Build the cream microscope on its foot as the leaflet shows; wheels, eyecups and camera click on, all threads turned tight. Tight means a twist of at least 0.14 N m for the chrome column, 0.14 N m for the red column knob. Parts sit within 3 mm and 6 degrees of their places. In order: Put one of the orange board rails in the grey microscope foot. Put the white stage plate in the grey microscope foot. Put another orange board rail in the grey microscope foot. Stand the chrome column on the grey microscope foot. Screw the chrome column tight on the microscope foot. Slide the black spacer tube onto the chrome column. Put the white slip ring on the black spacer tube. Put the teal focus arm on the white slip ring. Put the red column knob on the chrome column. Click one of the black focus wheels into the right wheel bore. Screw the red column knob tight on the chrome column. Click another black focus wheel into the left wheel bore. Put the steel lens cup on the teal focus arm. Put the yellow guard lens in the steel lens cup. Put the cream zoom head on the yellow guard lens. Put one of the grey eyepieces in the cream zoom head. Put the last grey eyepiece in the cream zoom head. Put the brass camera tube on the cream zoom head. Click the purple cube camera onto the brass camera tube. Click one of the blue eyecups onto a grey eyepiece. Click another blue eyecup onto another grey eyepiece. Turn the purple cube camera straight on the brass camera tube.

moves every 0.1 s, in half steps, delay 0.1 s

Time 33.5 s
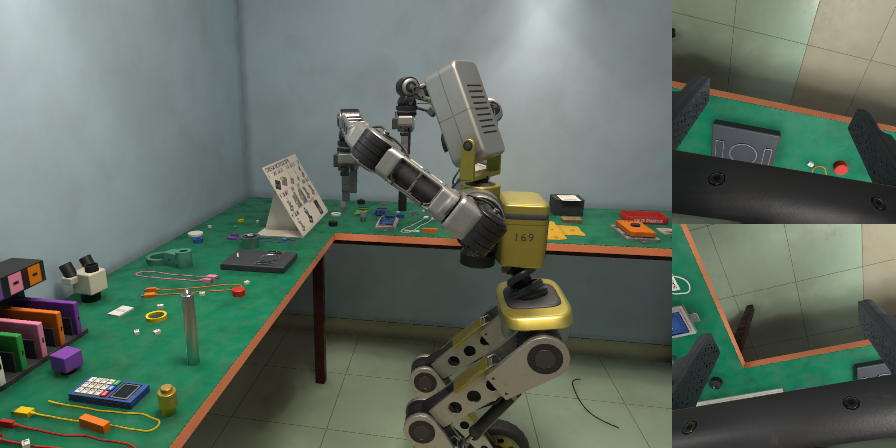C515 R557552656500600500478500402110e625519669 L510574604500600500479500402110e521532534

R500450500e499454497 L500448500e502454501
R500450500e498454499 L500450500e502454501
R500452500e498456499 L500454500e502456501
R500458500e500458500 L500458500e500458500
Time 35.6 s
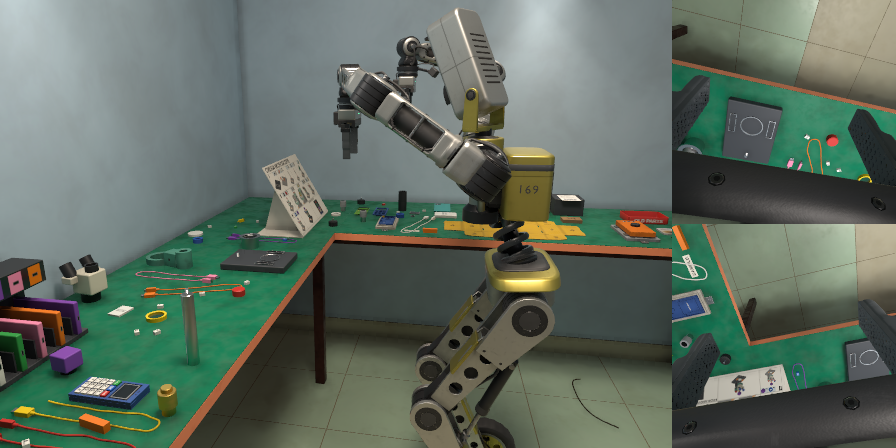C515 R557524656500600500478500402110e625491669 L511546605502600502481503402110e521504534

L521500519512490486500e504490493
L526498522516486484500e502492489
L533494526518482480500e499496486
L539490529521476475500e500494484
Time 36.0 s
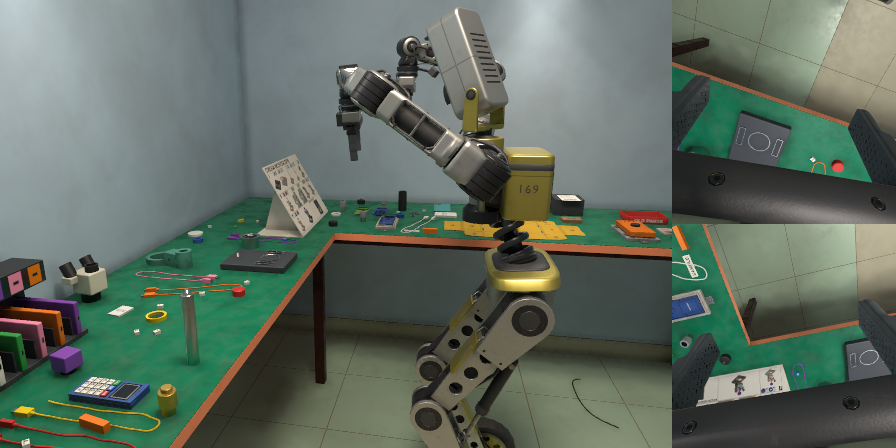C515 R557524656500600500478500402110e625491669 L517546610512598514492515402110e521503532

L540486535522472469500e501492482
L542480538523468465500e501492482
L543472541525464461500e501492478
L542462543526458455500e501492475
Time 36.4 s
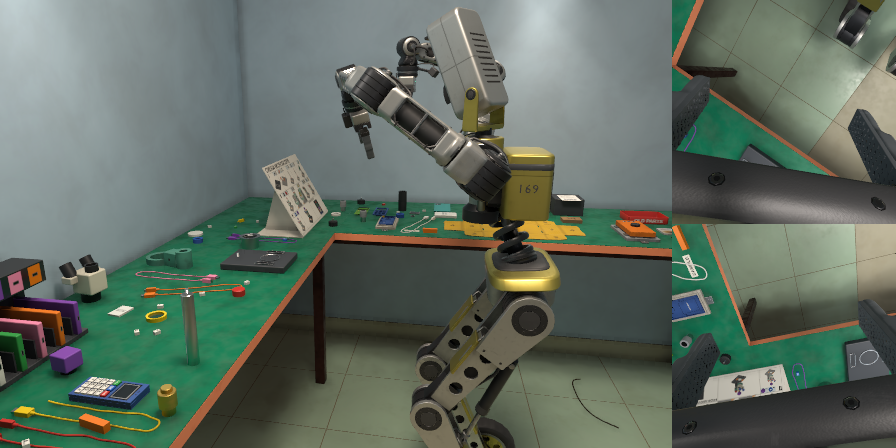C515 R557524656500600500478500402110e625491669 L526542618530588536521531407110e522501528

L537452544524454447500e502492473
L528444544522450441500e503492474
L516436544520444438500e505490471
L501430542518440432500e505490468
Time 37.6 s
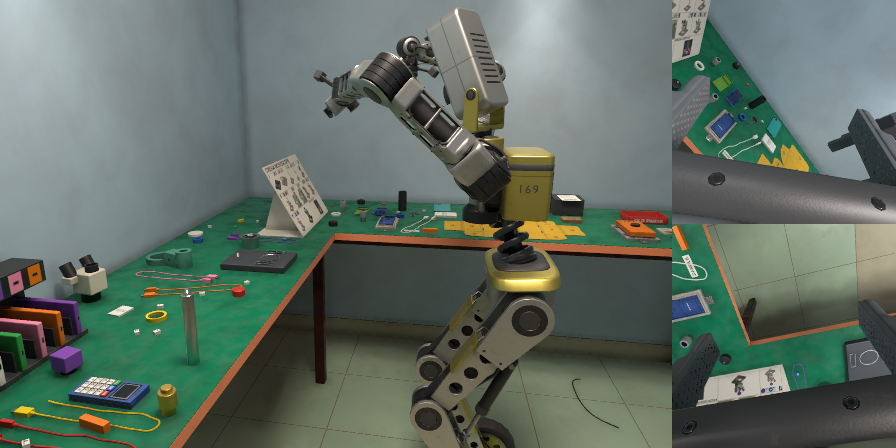C515 R557524656500600500478500402110e625491669 L501509631492514599561423516110e526495508

L379546426508418398500
L389560408510416399500e512496463
L402548395517414403500e515496462
L415514386527412409500e521492464
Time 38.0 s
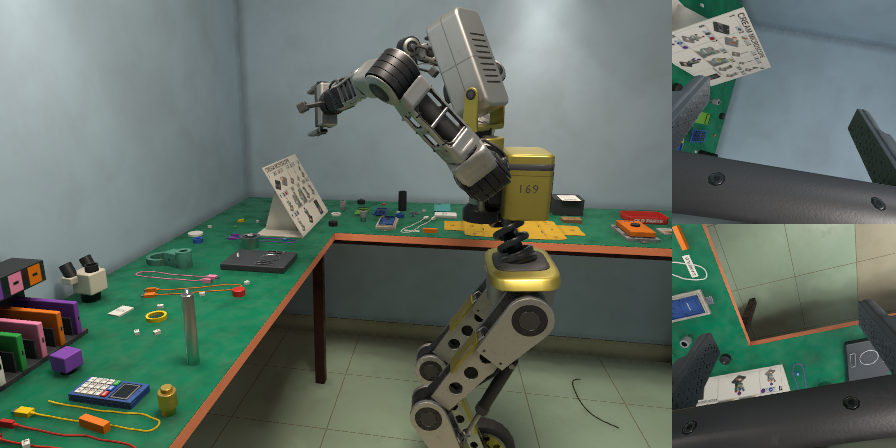C515 R557524656500600500478500402110e625491669 L477519612449529581479404520110e528494499

L432480382538410418500e525488464
L453466381543412426500
L473470383544416431500
L488486385540422435500
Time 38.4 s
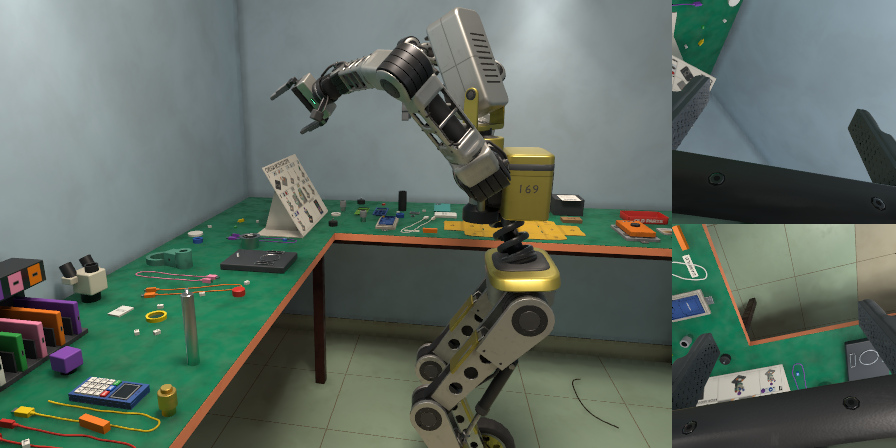C515 R557524656500600500478500402110e625491669 L466515586427546551434435463110e534492491

L497514385528428440500
L504546385511438442500
L509568388496450442500
L521576396489462443500
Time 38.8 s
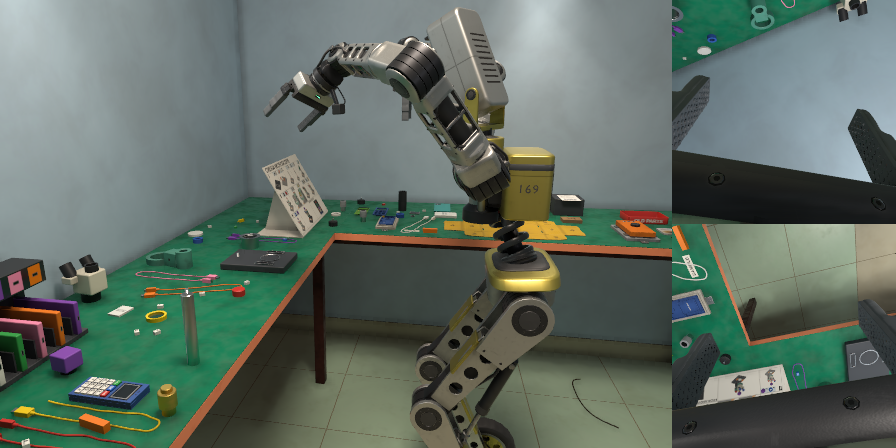C515 R557524656500600500478500402110e625491669 L468523562435573524439470427110e536494485

L533572406486470444500
L541560417487476446500e498512483
L545548429489482452500e501510487
L546538441491486456500e500510488
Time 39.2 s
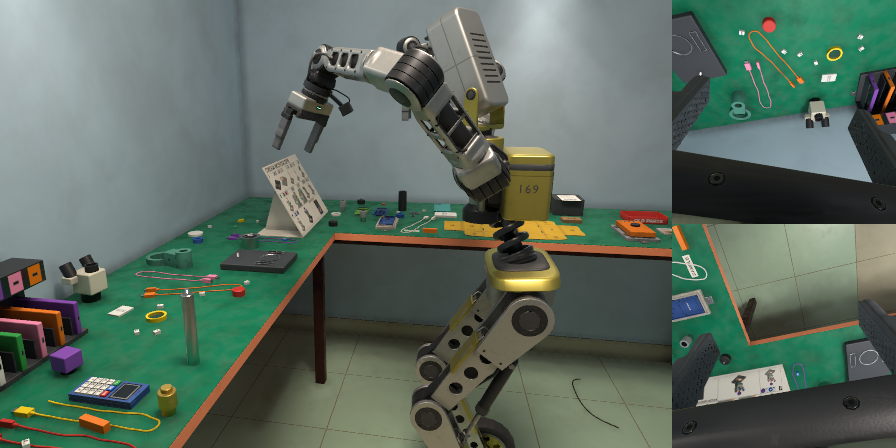C515 R557524656500600500478500402110e625491669 L476537544466594507445486417110e535497481

L544528452492488461500
L539520460494490466500
L535516467495494472500
L528512475495496476500
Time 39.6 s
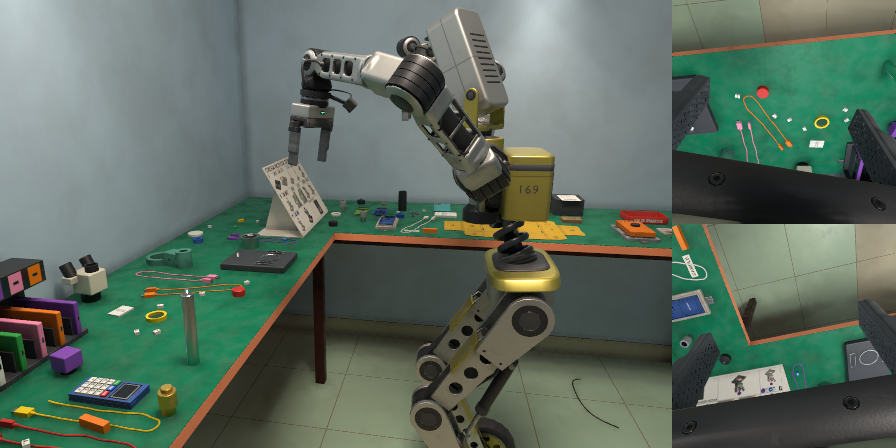C515 R557524656500600500478500402110e625491669 L485542535491600502449497414110e535499478

L522506482497496482500
L515502490499498490500
L506500494500500496500
L501500498
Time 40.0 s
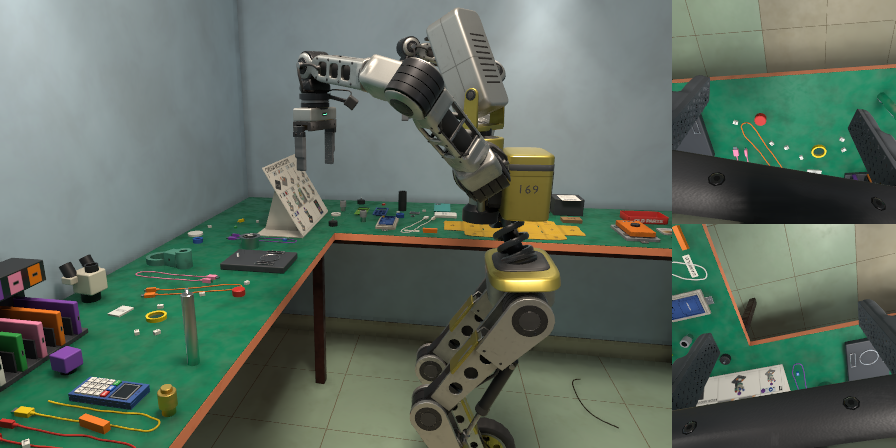C515 R557524656500600500478500402110e625491669 L488543532500600500450500413110e535500477

hold
hold
hold
R499500497497502501500
R499502495492504502500
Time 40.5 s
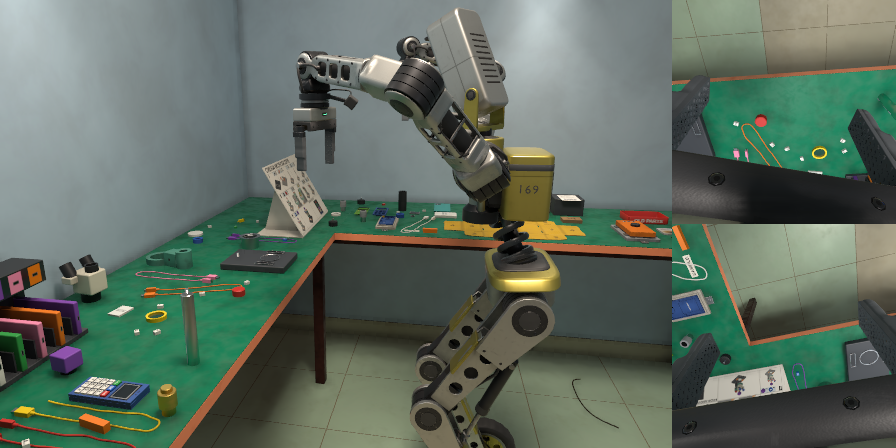C515 R557524656500600499478499403110e625491669 L488543532500600500450500413110e534500477

R497506489485508505500
R496506486479512509500e516512509
R494506483473516510500e520516509
R492504477468520512500e521522512
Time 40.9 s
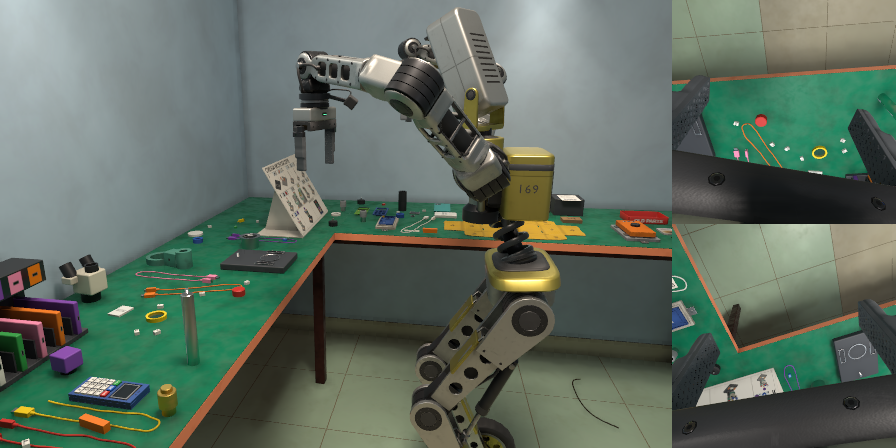C515 R556525653493599485470483406110e628494671 L488543532500600500450500413110e534500477

R491500472461522512500e521528516
R487494467452524511500e521532519
R483488465446528510500e522536522
R482480464439530509500e523542525
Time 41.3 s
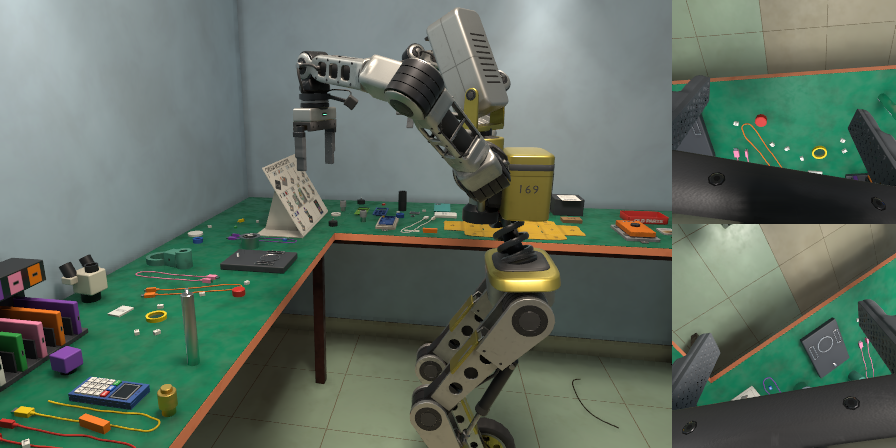C515 R554524647480587455457451424110e632501675 L488543532500600500450500413110e534500477

R479468465433532505500e522546526
R477456468423534502500e519552527
R474446473417532496500e516556528
R473434482411530490500
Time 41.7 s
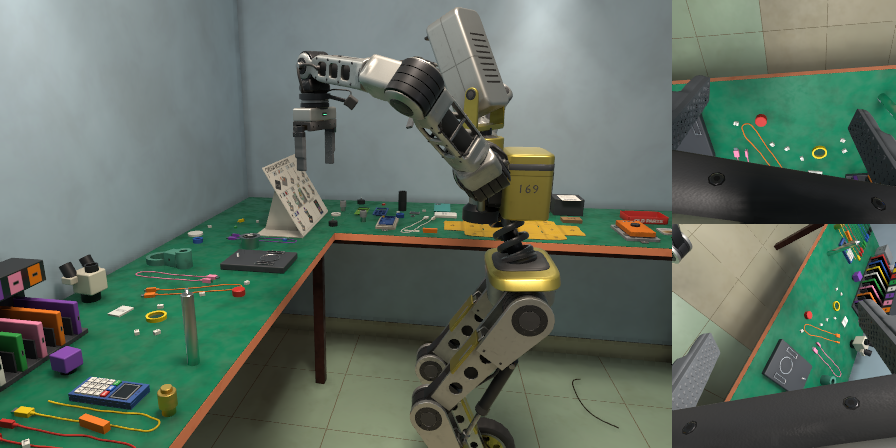C515 R549515640464551422444421474110e636512681 L488543532500600500450500413110e534500477

R471426495403526483500
R467422509397522475500e498566531
R464422523393516466500e491568532
R460428537391508458500e480566530
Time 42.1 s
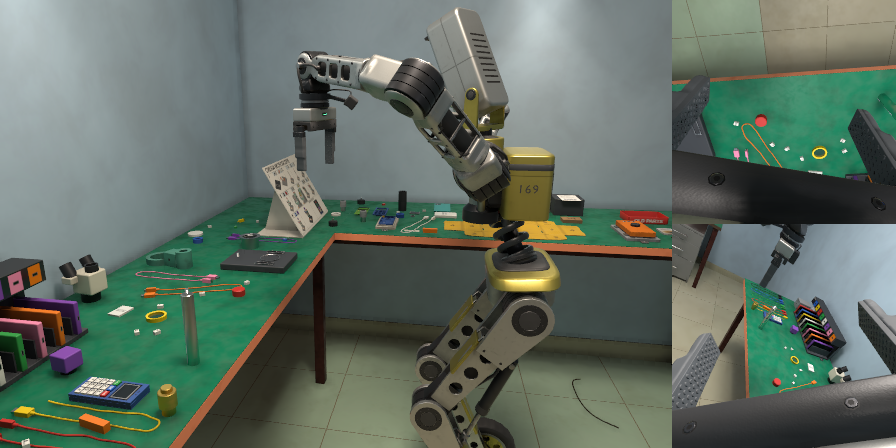C515 R542499641453494412431440541110e636525687 L488543532500600500450500413110e534500477

R451442548388498449500e474562529
R439460553386490441500e466558527
R425482549388480433500e459556527
R412506540391472425500e448548526
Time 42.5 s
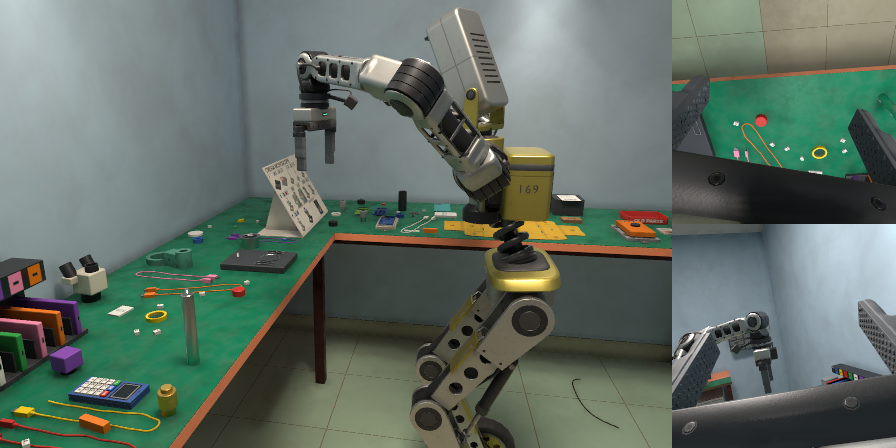C515 R529490652444450434418519554110e629538693 L488543532500600500450500413110e534500477

R403532520395464418500e441538522
R397558494399458411500e439528518
R395582465405452404500e432522514
R402602439412450396500e429512512 Le499498502
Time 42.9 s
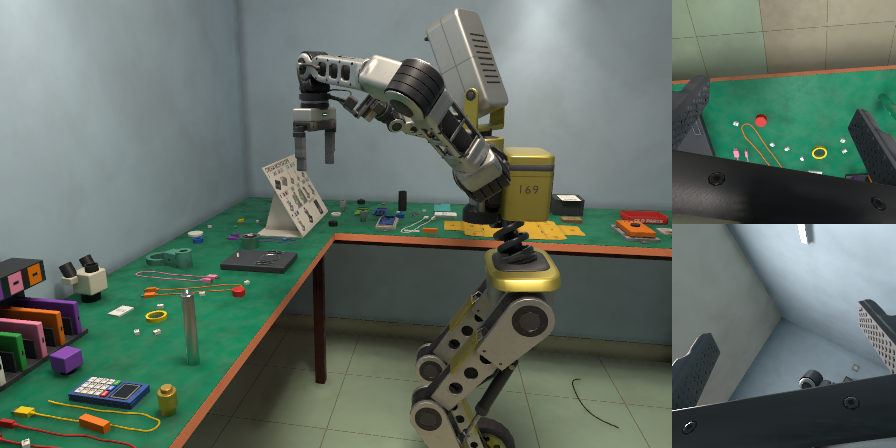C515 R507501651426451454450586489110e615545697 L488543532500600500450500413110e534500477

R413616415419450388500e424498507 Le502500501
R424628396420452375500e419484504 Le502498501
R445626399431462375500e425472498 Le502496501
R468608424445478383500e437462494
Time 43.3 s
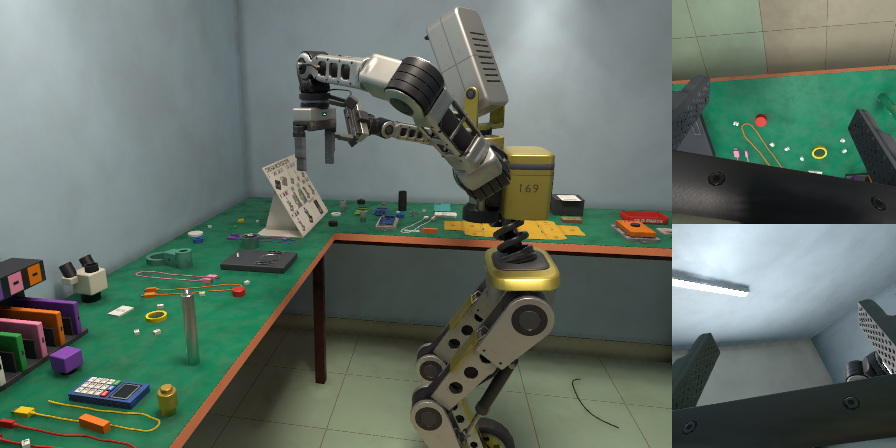C515 R492527631418493444537569437110e598543698 L488543532500600500450500413110e535500477

R484590444456490389500e444454489
R492576461463500396500e451448485
R501562475472510401500e454446483
R509552492483520405500e459442479
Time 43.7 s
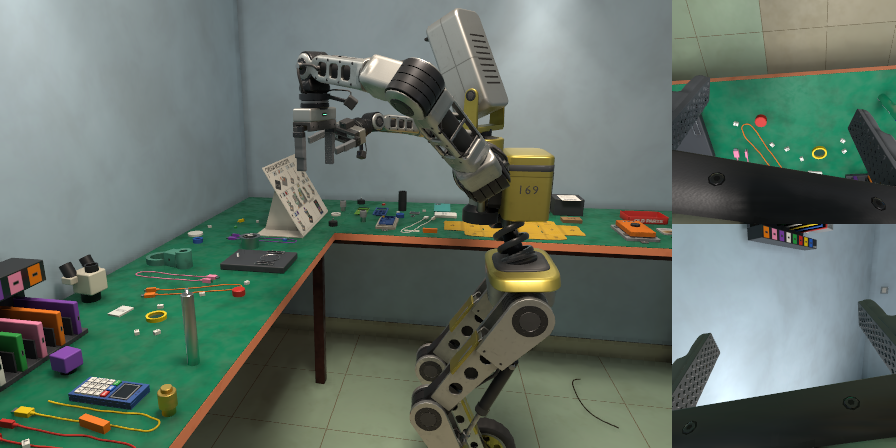C515 R490543621430537438567504426110e587532695 L488543532500600500450500413110e535500478

R518544506493526413500e466440476
R523534516501528422500e474440473
R528524523509528432500e478442474
R532516532519524444500e483448474
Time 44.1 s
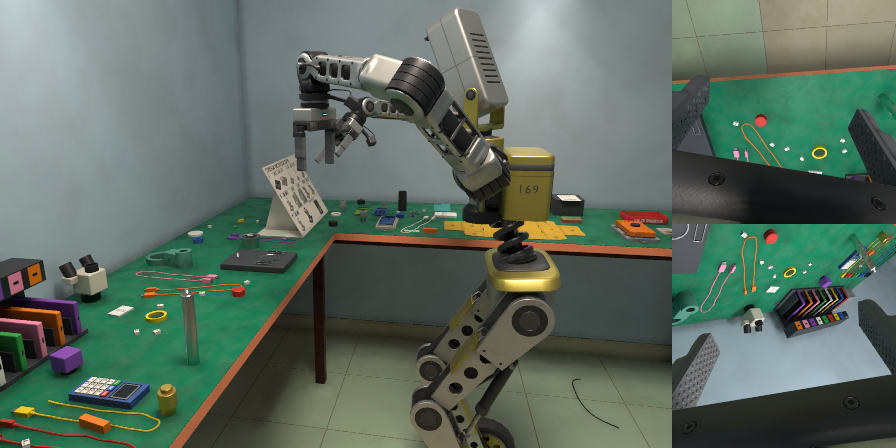C515 R494551624452572450542469415110e581520690 L488543532500600500450500413110e535500478

R533508540523520453500e487452474
R533502542526516459500e490456473
R533494542527514465500e492460474
R534488541526510471500e495464476
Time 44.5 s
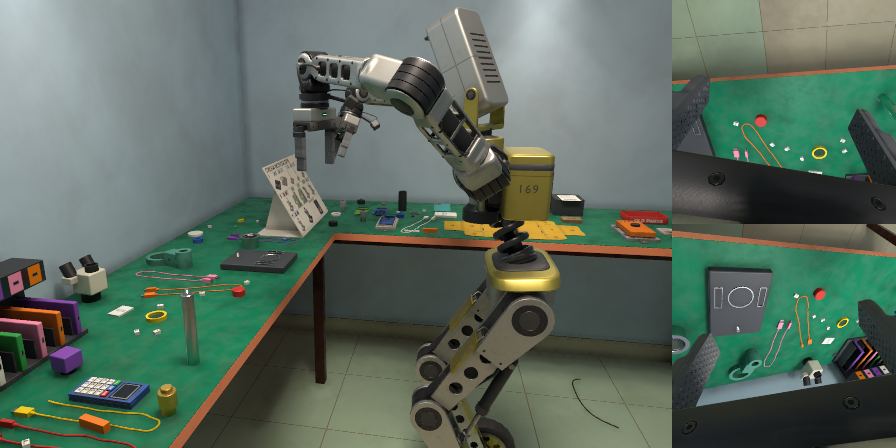C515 R501551633472591471521476405110e579510684 L488543532500600500450500413110e535500478

R533484540524508475500e497468477
R531482539523508476500e496472479
R529482533519506479500e497476482
R526482527517506482500
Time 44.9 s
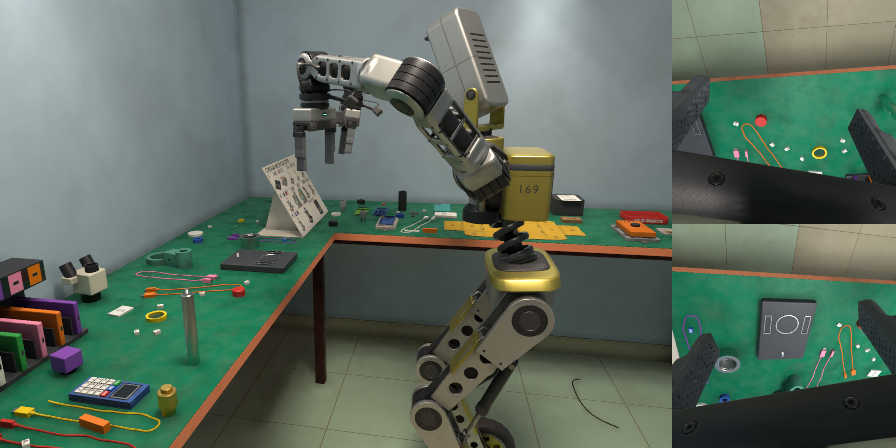C515 R508547641488598487513489401110e579504680 L488543532500600500450500413110e535500478

R523482525516504484500
R520484521514504487500
R516486516510502490500
R514488512507502492500
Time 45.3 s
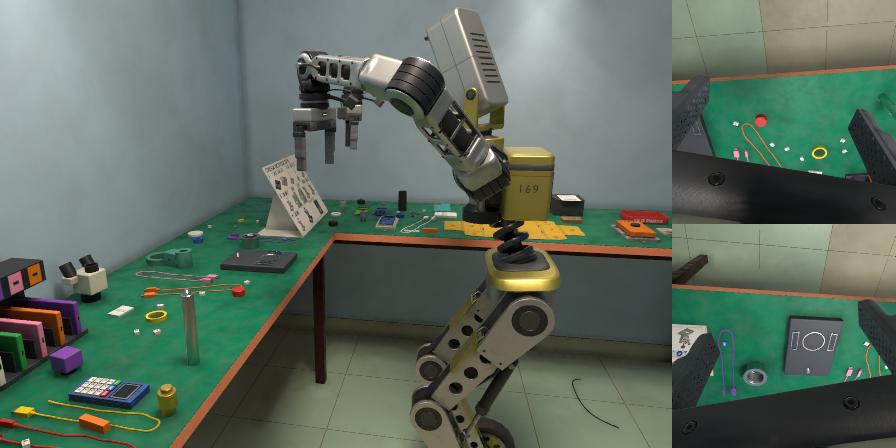C515 R513544645497600497509498400110e578501677 L488543532500600500450500413110e535500478

R508492509506502494500
R504496505
hold
hold
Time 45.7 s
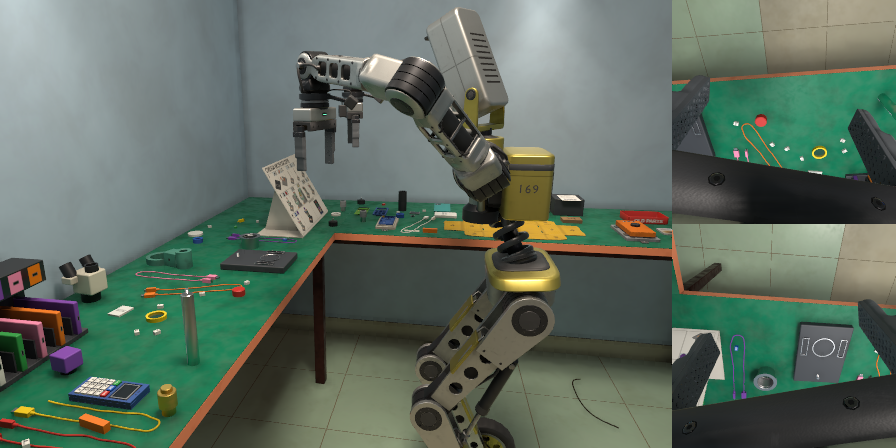C515 R514543647500600500508500400110e578500677 L488543532500600500450500413110e535500478

hold
B503500501
B511500505
B522500509
B533500513
B543501517
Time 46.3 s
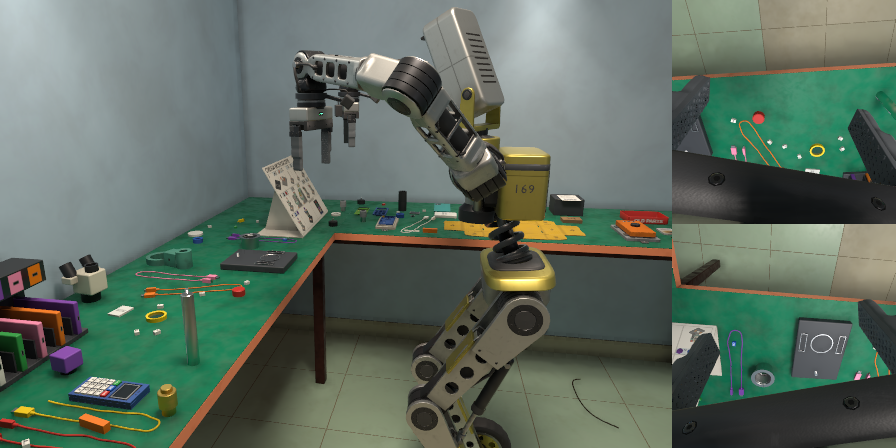C515 R507543646500600500510500400110e567500678 L483543531500600500452500412110e529500478

B551501520
B557501523
B562501525
L500500500 B566502526
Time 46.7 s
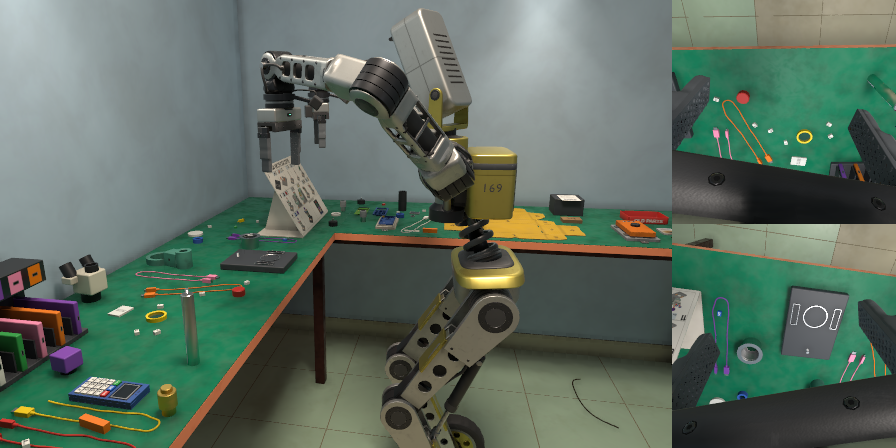C515 R480543644500600500516500401110e536500680 L463543528500600500457500410110e511500477

B568502527
B568502527
B566502527
B563502526
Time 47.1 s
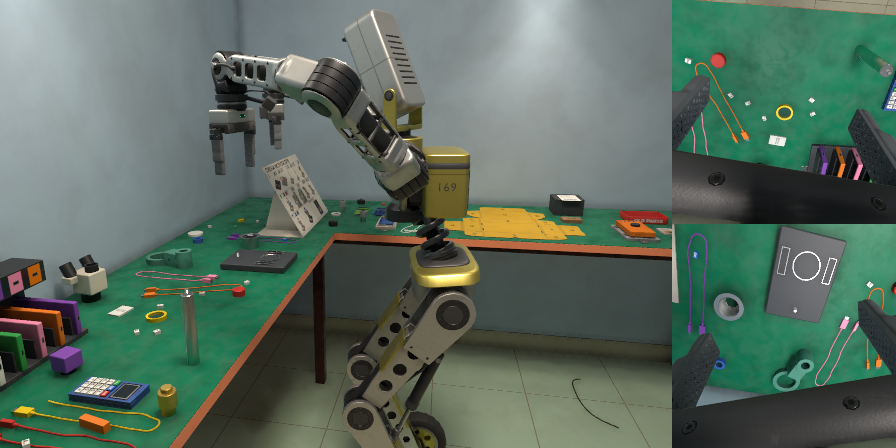C515 R445543639500600500524500403110e499500679 L438543521500600500465500406110e490500475

B559501524
B553501521
B545501518
B536500515
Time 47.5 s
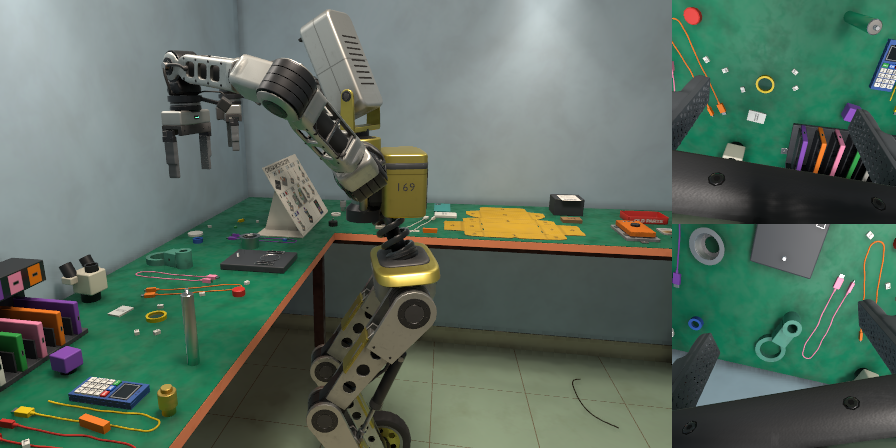C515 R416543632500600500531500405110e469500676 L417543515500600500471500404110e473500472

B526500511
B516500506
hold
hold
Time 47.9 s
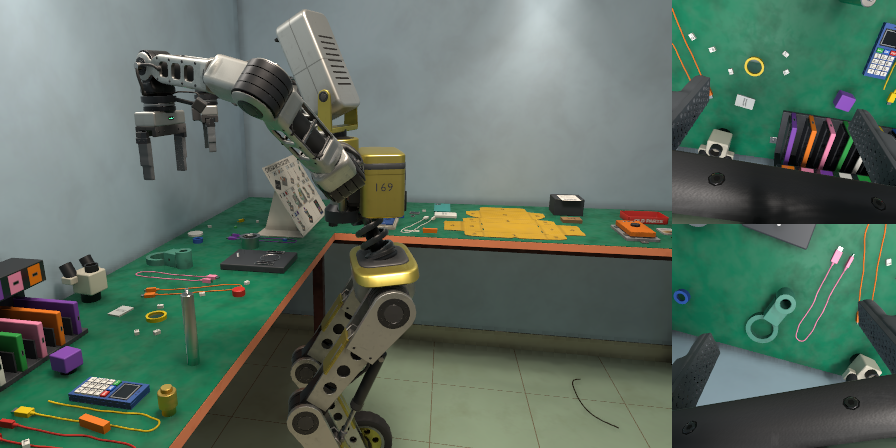C515 R404543629500600500533500406110e458500675 L409543511500600500474500403110e468500471

B500500500
R500506500 L500506500
R498520499e500518500 L498520499e500518500
R500536500e500536500 L500536500e500536500
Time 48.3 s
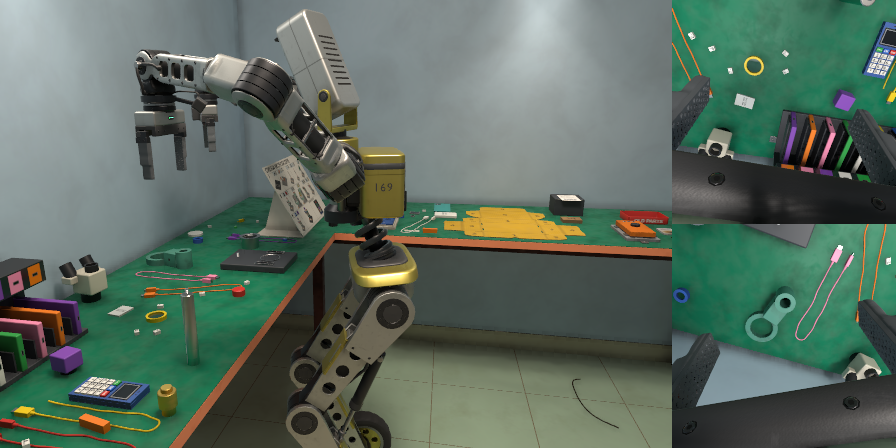C515 R404544629500600500533500406110e459502675 L409544511500600500474500403110e468501471

R502546501e500546500 L502546501e500546500
R500552500e499548502 L500552500e499548497
R500550500e499546502 L500550500e499546497
R500542500e500542500 L500542500e500542500
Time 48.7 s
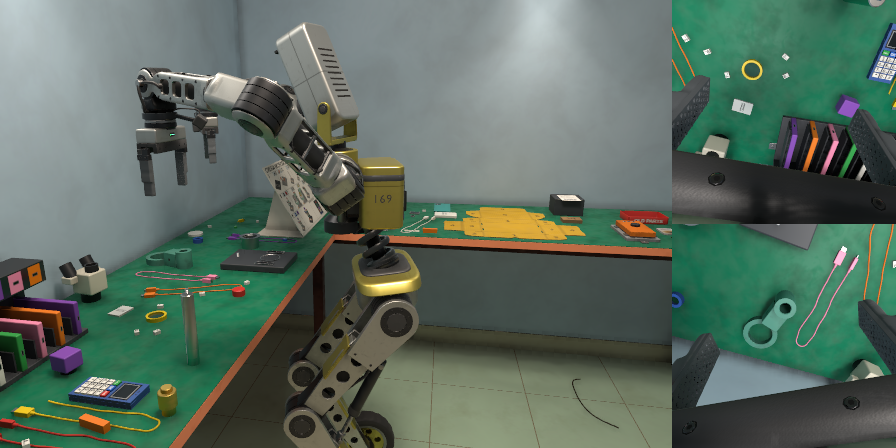C515 R404554629500600500533500406110e458512675 L409554511500600500474500403110e468511470

R500534500e499538497 L500534500e501538503
R500520500e500530496 L500522500e501530503
R500506500
R500500500
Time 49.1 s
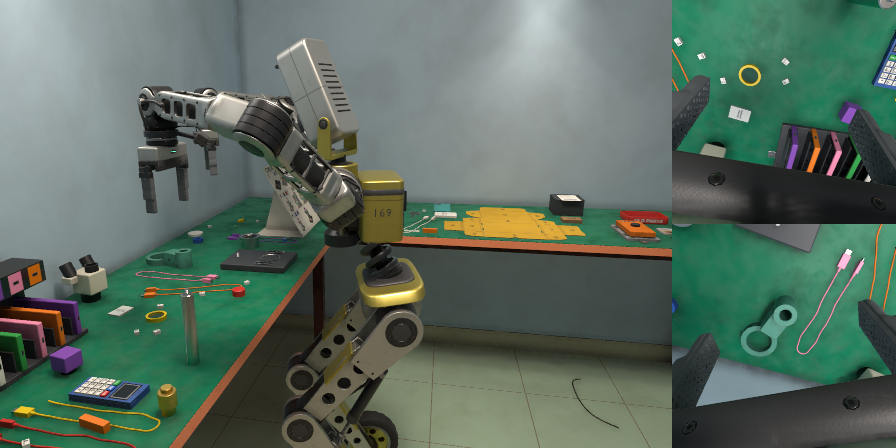C515 R404560629500600500533500406110e459518675 L409560511500600500474500403110e468517471

hold
hold
hold
L497520473500502500500
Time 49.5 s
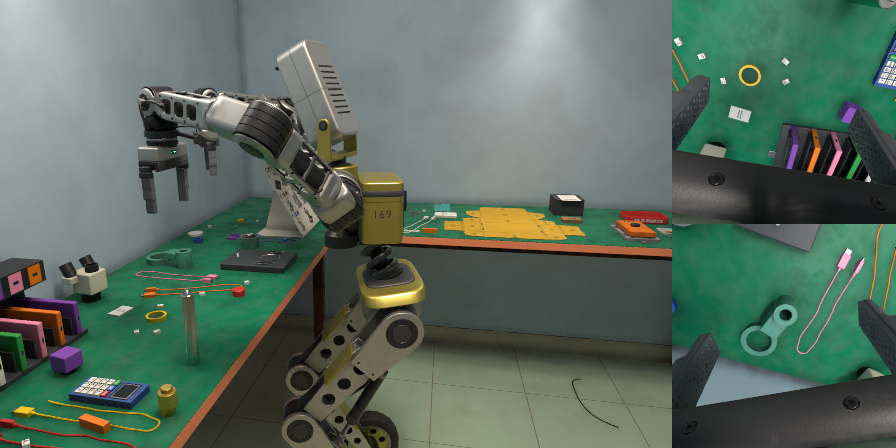C515 R404560629500600500533500406110e458518675 L409560511500600500474500403110e468517471

L494540446
L492560422500504500500
L490568409500506500500
L489572403500506500500
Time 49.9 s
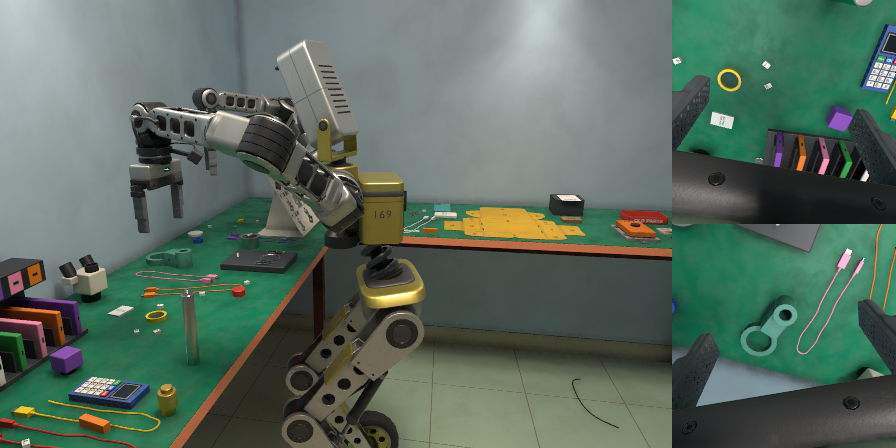C515 R404560629500600500533500406110e458518675 L407571496500600500471500404110e470526462

L487574402500504500500
L487576402500504500500e513566461
L490574402498506499500e512564468
L490574402498506499500e512554475
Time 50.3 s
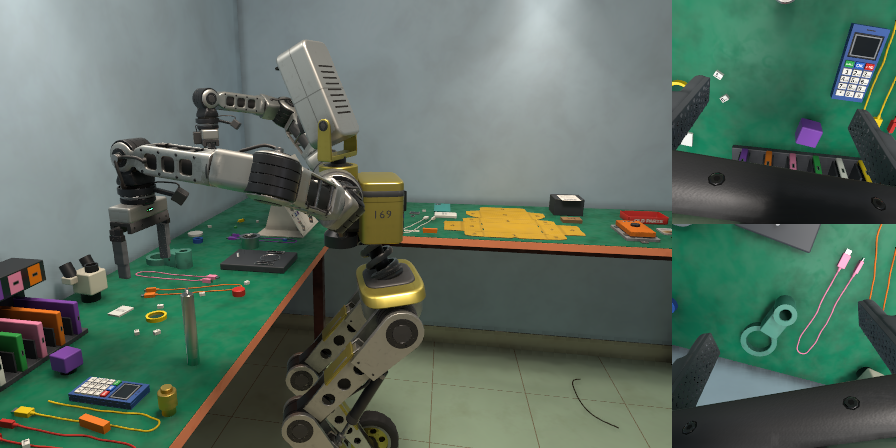C515 R404560629500600500533500406110e458518675 L405588475500600501467501405110e474539454

L489572403e509550480
L489572403499504502500e506542485
L490574402499506502500e501532491
L487574402499506502500e491534495
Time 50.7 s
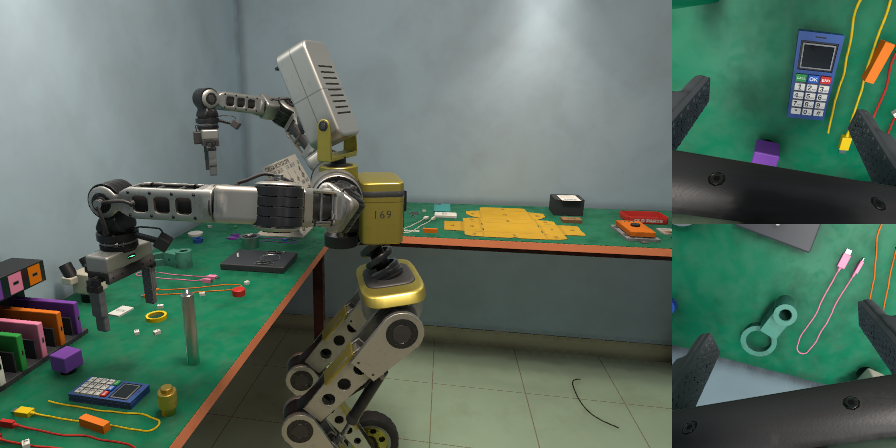C515 R404560629500600500533500406110e458518675 L403603454500600500464500407110e475548451

L486572404500506500500e481534501
L490570406
L489564415497504501500
L490548437
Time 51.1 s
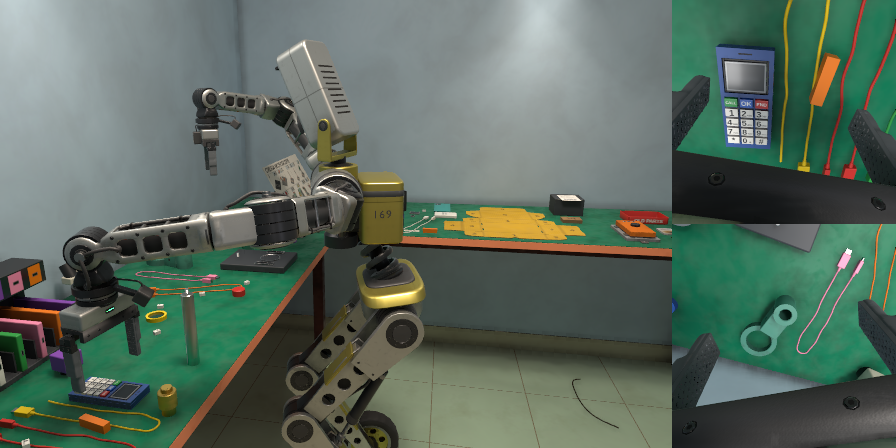C515 R404560629500600500533500406110e458518675 L401619434501600500461501408110e470555451

L492530461499502502500
L496512484
hold
hold
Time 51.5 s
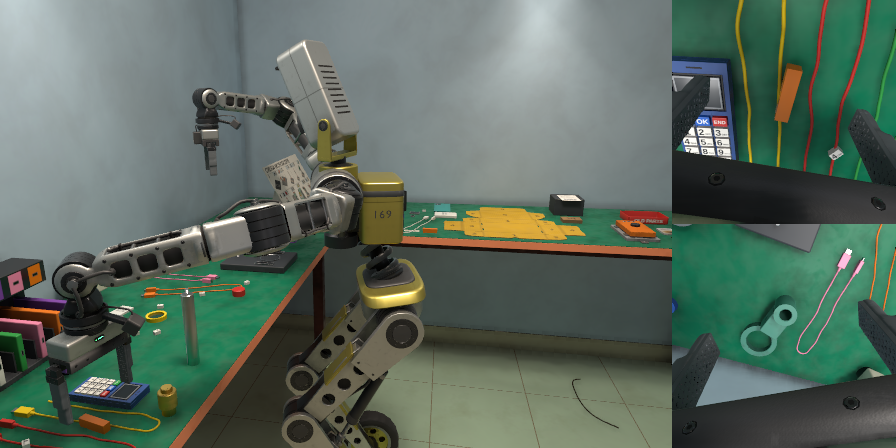C515 R404560629500600500533500406110e458518675 L400623429500600500460500408110e467557453

hold
L489520498500500500460
L480540498500500500460
L484546500500500500460
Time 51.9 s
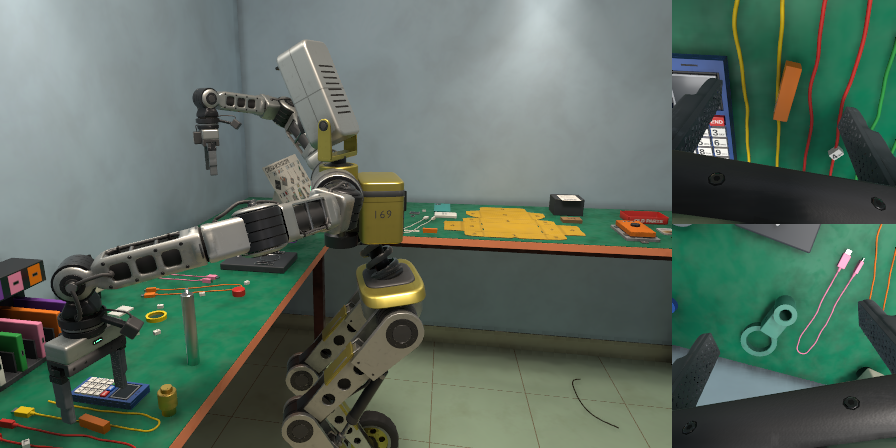C515 R404560629500600500533500406110e458518675 L398627428500600500460500408070e464559454

L491540499500500500460
L498530499
L500520500
L500510500
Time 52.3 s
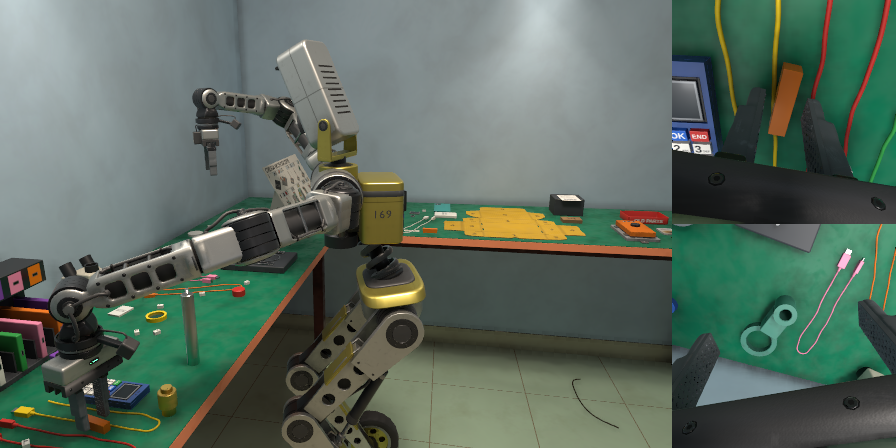C515 R404560629500600500533500406110e458518675 L397633428501600500460500408030e462562455

hold
hold
L500500500500500500470
hold
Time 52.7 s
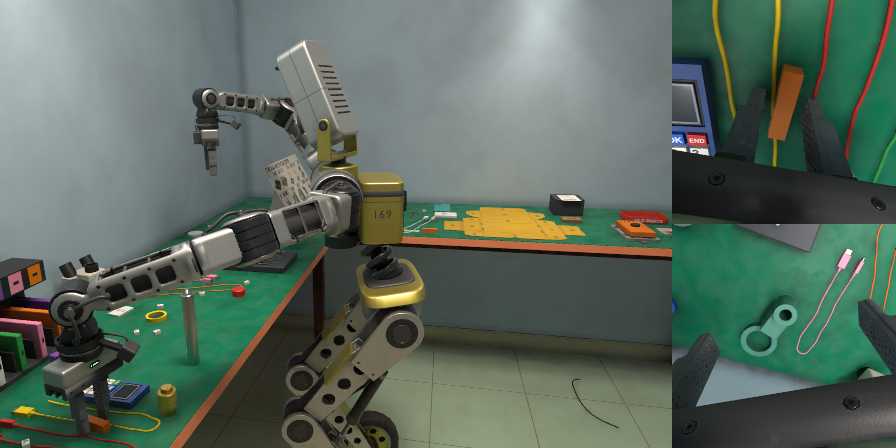C515 R404560629500600500533500406110e458518675 L397634428500600500460500408028e461562455

hold
hold
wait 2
L500470516
L500442537e522462490
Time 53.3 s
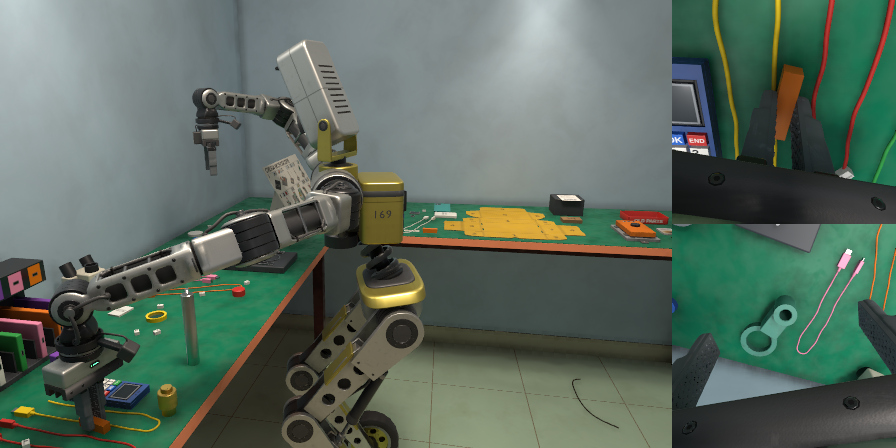C515 R404560629500600500533500406110e458518675 L397633429501600500460500408012e463561455

L497438570
L497454597
L496460611
L496460611
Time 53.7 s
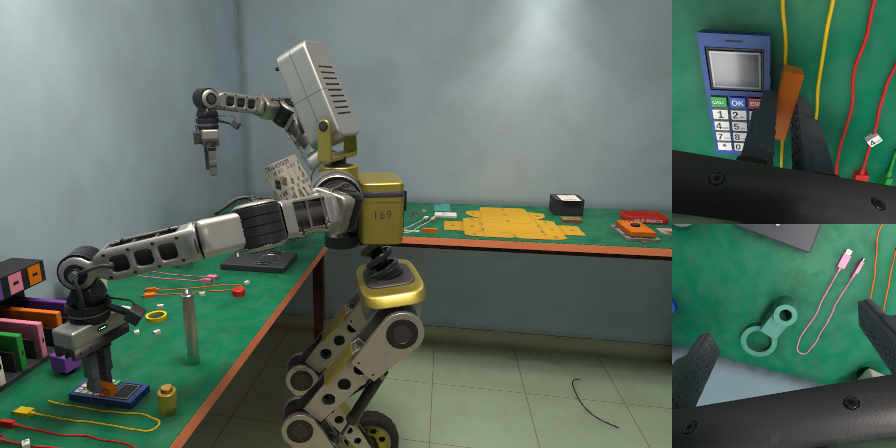C515 R404560629500600500533500406110e458518675 L396622445500600499460500408012e467554453

L496460611e493474508
L495462613e486472513
L496462611e481474517
L496464604e477478519
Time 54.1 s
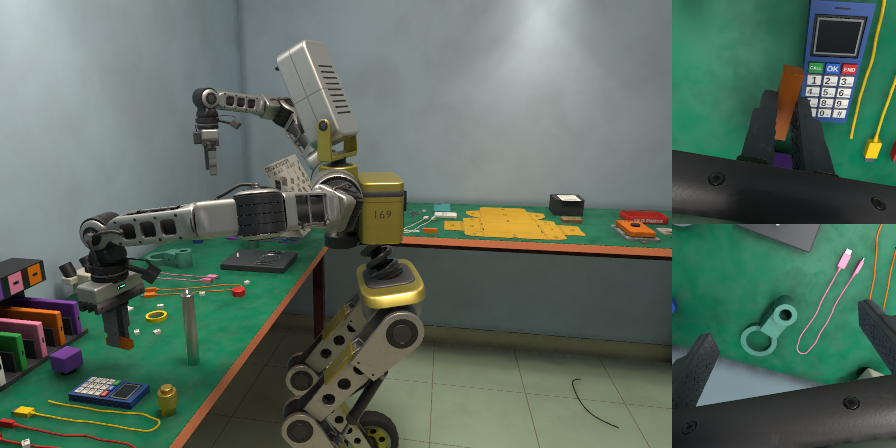C515 R404560629500600500533500406110e458518675 L395613469500600499460500408012e465549455

L497472581e478482518
L498480556e485484514
L500490528
L499498509
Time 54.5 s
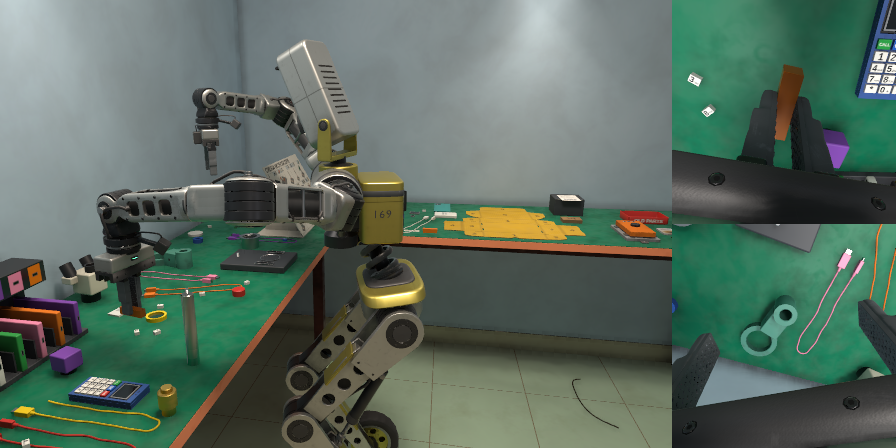C515 R404560629500600500533500406110e458518675 L394607485500600500460500408012e461546458

hold
hold
L500500500 B499500499
B495500492
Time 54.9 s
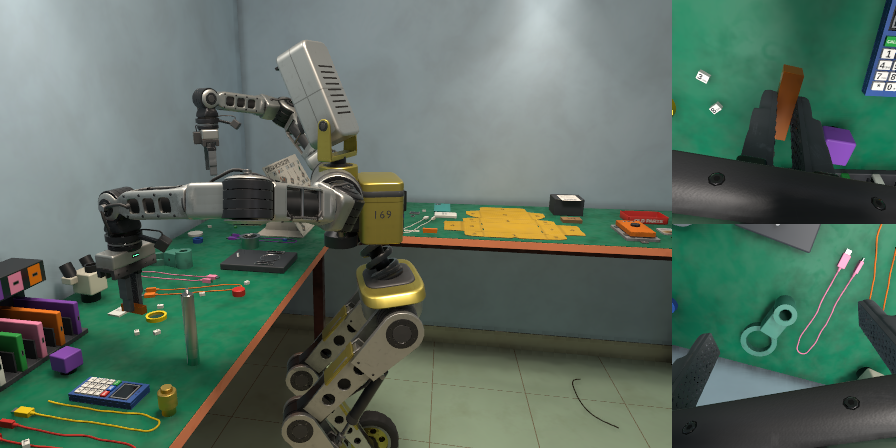C515 R404560629500600500533500406110e459518675 L394608485500600500460500408012e461546458

B486500480
B475501465
R503498502 L501498503 B465502451
R503498502 B458502440
